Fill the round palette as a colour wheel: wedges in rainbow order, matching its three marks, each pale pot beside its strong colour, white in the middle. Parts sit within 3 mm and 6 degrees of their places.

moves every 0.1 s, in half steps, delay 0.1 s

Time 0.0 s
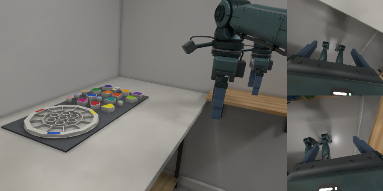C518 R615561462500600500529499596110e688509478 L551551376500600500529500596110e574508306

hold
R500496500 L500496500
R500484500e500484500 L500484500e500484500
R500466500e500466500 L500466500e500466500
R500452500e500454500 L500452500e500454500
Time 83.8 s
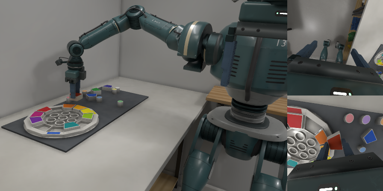C518 R428590495494599509504491600041e494502512 L554526333500600500414500552110e627483338

R436502436508426496500
R447512448507438498500
R461520462506452499500
R477522477503472500500
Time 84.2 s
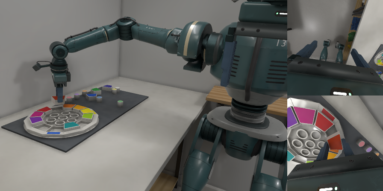C518 R415591482492599511454486588041e485515504 L554526333500600500414500552110e627483338

R490518490502488501500
R497512498
R500512500
hold
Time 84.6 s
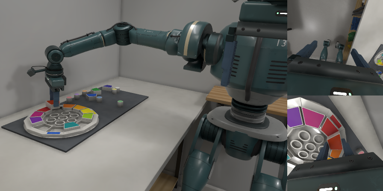C518 R412594479490599512443485580041e483519501 L554526333500600500414500552110e627483338

hold
R502502501
R500494503501502498500
R503488510
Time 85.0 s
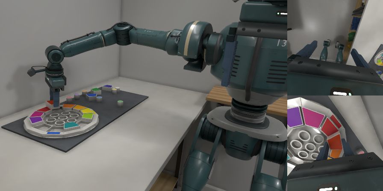C518 R412595479490599511442485580041e483519502 L554526333500600500414500552110e627483338

R506488515500504497500
R506506515
R503526510501502498500
R502526504
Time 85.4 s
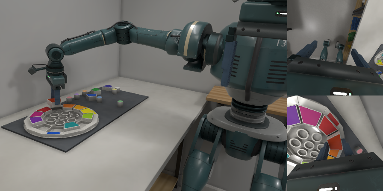C518 R413593481492599512444486582041e484518502 L554526333500600500414500552110e627483338

R502514501
hold
hold
hold
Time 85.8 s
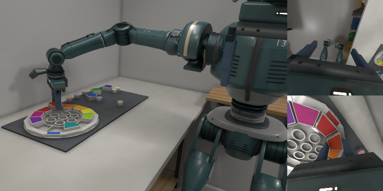C518 R413597482492599513444485581041e483519502 L554526333500600500414500552110e627483338

R500500500
R500502500
R502504497498500499500
R505504494497500498500
R502508497486502492500
R499514502478502485500
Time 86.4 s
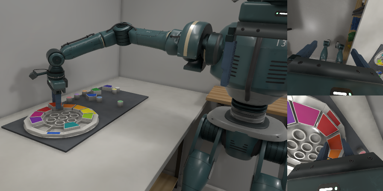C518 R414598481493599512444486582041e483519502 L554526333500600500414500552110e627483338

R497526500483500489500
R500536500494498495500
R500532500
R502526501
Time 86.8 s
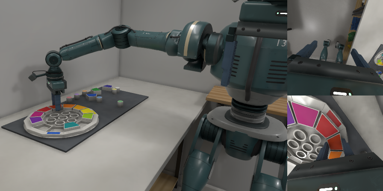C518 R413601481499600501444499583041e482522500 L554526333500600500414500552110e627483338

hold
hold
hold
R500512500501500498500
R498504499500500500500
